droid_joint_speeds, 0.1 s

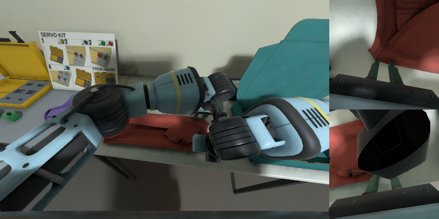R joints 123 39 -98 140 67 -91 109, 391 -143 22, 28 -4 -96, -12 -99 1, 28. L joints 120 -15 -90 63 71 -85 -108, 540 -161 22, 24 -2 -97, 13 99 1, 26. Torso joints 277. Base. Head 0 49. Camera 231 0 425, 66 0 -75, 0 -100 0

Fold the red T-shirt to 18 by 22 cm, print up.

[-0.02, 0.00, -0.02, -0.01, -0.03, 0.01, 0.00, 0.75, -0.02, 0.00, -0.01, 0.00, -0.01, 0.01, 0.01, 0.76, 0.000, 0.000, 0.000, 0.00, 0.00, 0.00]
